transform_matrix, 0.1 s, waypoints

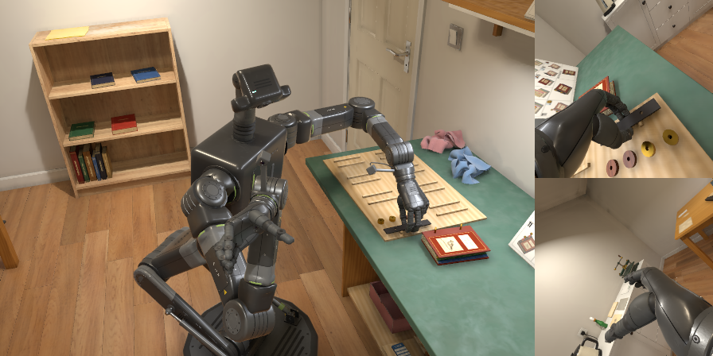R 381 -480 391, 78 -62 4, -62 -78 0, 96, tips 15 -12 123, 21 106 124, 4 106 125, -13 107 122, -28 104 102. L 501 191 25, 2 -1 -100, -69 72 -2, 20, tips 15 -30 124, 23 -66 125, 6 -66 125, -10 -41 57, -21 -41 52. Base. Camera 758 -1066 955, -44 74 -51, 88 48 -6
right matrix: -0.029 -0.624 0.781 0.381 0.025 -0.781 -0.624 -0.480 0.999 0.001 0.038 0.391; gripper: 0.096; thumb: 0.015 -0.012 0.123; index: 0.021 0.106 0.124; middle: 0.004 0.106 0.125; ring: -0.013 0.107 0.122; little: -0.028 0.104 0.102
left matrix: -0.724 -0.690 0.018 0.501 -0.690 0.724 -0.013 0.191 -0.005 -0.022 -1.000 0.025; gripper: 0.020; thumb: 0.015 -0.030 0.124; index: 0.023 -0.066 0.125; middle: 0.006 -0.066 0.125; ring: -0.010 -0.041 0.057; little: -0.021 -0.041 0.052
base: 0.000 0.000 0.000

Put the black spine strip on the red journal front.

right matrix: -0.030 -0.624 0.781 0.381 0.025 -0.781 -0.624 -0.480 0.999 0.000 0.039 0.390
left matrix: -0.724 -0.690 0.019 0.501 -0.690 0.724 -0.013 0.191 -0.005 -0.023 -1.000 0.036; gripper: 0.006; thumb: 0.015 -0.037 0.122; index: 0.023 -0.063 0.124; middle: 0.006 -0.064 0.124; ring: -0.010 -0.043 0.056; little: -0.021 -0.040 0.052
base: 0.000 0.000 -0.001
